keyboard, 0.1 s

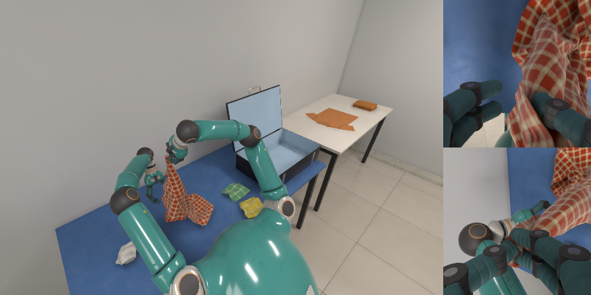R -207 508 693, -41 77 49, 50 64 -58, 0, tips 0 -6 145, 12 2 146, -12 4 147. L -310 788 729, 20 95 -23, 77 0 64, 28, tips 0 23 146, 12 -22 146, -12 -22 146. Base. Camera 1011, -1 56 83, 100 1 0

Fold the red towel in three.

L> s3
